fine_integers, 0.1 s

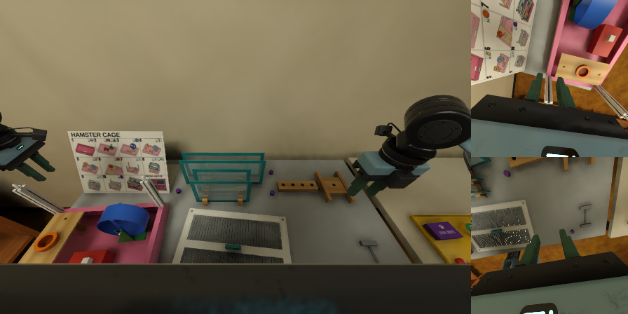R 334 -330 1083, 0 0 -100, 0 -100 0, 40. L 426 612 1044, -1 0 -100, -100 -7 1, 28. Base. Head 0 45. Camera 108 0 1435, 71 0 -71, 0 -100 0
33438,-33046,108305,-31375,-22,-68,3964,42560,61186,104356,22973,-21340,-99,2764,0,0,0,6,7868

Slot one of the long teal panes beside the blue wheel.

33414,-33025,108328,-31373,-24,-80,3964,44020,55975,103821,22881,-21442,-91,2764,9,-16,0,-14,7872
